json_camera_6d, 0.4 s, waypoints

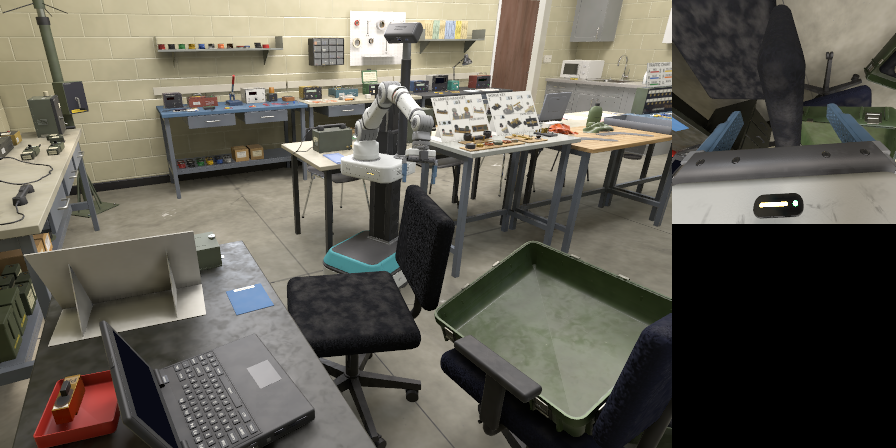R 330 -173 1686, -6 100 4, 98 5 17, 110. Base. Camera 1448, -1 -92 -39
{"arm": {"position": [0.330, -0.173, 1.686], "rotation": [-0.171, -0.049, 0.984, 0.984, 0.048, 0.173], "gripper": 0.110}, "base": [0.000, 0.000, 0.000]}

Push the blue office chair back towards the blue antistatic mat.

{"arm": {"position": [0.304, -0.255, 1.749], "rotation": [-0.170, -0.050, 0.984, 0.984, 0.048, 0.172], "gripper": 0.110}, "base": [0.000, 0.000, 0.000]}
